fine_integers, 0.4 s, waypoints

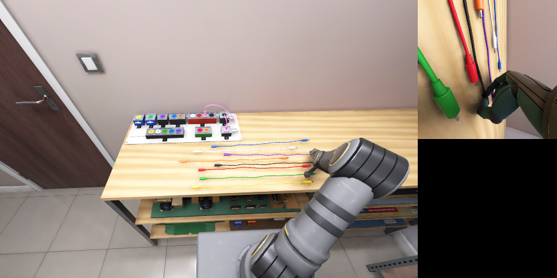R 455 -374 2, 1 -62 -79, 100 1 1, 2, tips 15 26 90, 16 46 91, 5 36 60. Base. Camera 19 155 645, 68 -3 -73, -4 -100 0
45467,-37431,176,18284,18408,-6274,245,1474,2631,8999,1593,4633,9136,544,3638,6036,0,0,0

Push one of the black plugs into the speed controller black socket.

45637,-37215,1950,18344,18468,-6195,0,1485,3438,8713,1694,3831,8744,543,3637,5645,-1,15,1
